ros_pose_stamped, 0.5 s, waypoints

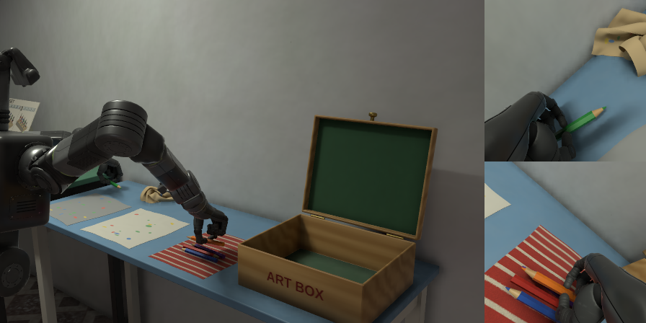R 340 -491 34, -1 1 -100, 99 -15 -1, 2, tips 17 34 106, 19 57 108, 7 45 64, -10 42 57, -22 41 52. L 635 181 35, 0 0 -100, -97 26 0, 2, tips 18 -34 107, 19 -56 108, 6 -44 64, -10 -42 57, -22 -41 52. Base. Camera -765 -1268 615, 83 50 -25, 51 -86 -1
right_pose: {position: {x: 0.3399, y: -0.4906, z: 0.0335}, orientation: {x: -0.757, y: -0.653, z: 0.001, w: 0.005}}
right_gripper: {position: 0.0019}
right_thumb: {thumb_x: 0.0173, thumb_y: 0.0341, thumb_z: 0.1060}
right_index: {index_x: 0.0188, index_y: 0.0571, index_z: 0.1077}
right_middle: {middle_x: 0.0066, middle_y: 0.0449, middle_z: 0.0640}
right_ring: {ring_x: -0.0102, ring_y: 0.0422, ring_z: 0.0574}
right_little: {little_x: -0.0216, little_y: 0.0409, little_z: 0.0522}
left_pose: {position: {x: 0.6352, y: 0.1807, z: 0.0346}, orientation: {x: -0.609, y: 0.793, z: -0.002, w: 0.001}}
left_gripper: {position: 0.0016}
left_thumb: {thumb_x: 0.0180, thumb_y: -0.0337, thumb_z: 0.1066}
left_index: {index_x: 0.0191, index_y: -0.0563, index_z: 0.1078}
left_middle: {middle_x: 0.0062, middle_y: -0.0443, middle_z: 0.0645}
left_ring: {ring_x: -0.0103, ring_y: -0.0423, ring_z: 0.0572}
left_little: {little_x: -0.0217, little_y: -0.0410, little_z: 0.0524}
base: {forward: 0.0000, left: 0.0000, turn_left: 0.000}

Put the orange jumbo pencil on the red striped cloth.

right_pose: {position: {x: 0.3397, y: -0.4891, z: 0.0322}, orientation: {x: -0.757, y: -0.653, z: 0.002, w: 0.005}}
right_gripper: {position: 0.0000}
right_thumb: {thumb_x: 0.0175, thumb_y: 0.0368, thumb_z: 0.1043}
right_index: {index_x: 0.0185, index_y: 0.0542, index_z: 0.1059}
right_middle: {middle_x: 0.0066, middle_y: 0.0449, middle_z: 0.0639}
right_ring: {ring_x: -0.0105, ring_y: 0.0416, ring_z: 0.0580}
right_little: {little_x: -0.0211, little_y: 0.0405, little_z: 0.0521}
left_pose: {position: {x: 0.6351, y: 0.1812, z: 0.0348}, orientation: {x: -0.613, y: 0.790, z: 0.001, w: 0.002}}
left_gripper: {position: 0.0000}
left_thumb: {thumb_x: 0.0178, thumb_y: -0.0375, thumb_z: 0.1047}
left_index: {index_x: 0.0199, index_y: -0.0514, index_z: 0.1049}
left_middle: {middle_x: 0.0062, middle_y: -0.0444, middle_z: 0.0645}
left_ring: {ring_x: -0.0105, ring_y: -0.0417, ring_z: 0.0578}
left_little: {little_x: -0.0211, little_y: -0.0402, little_z: 0.0531}
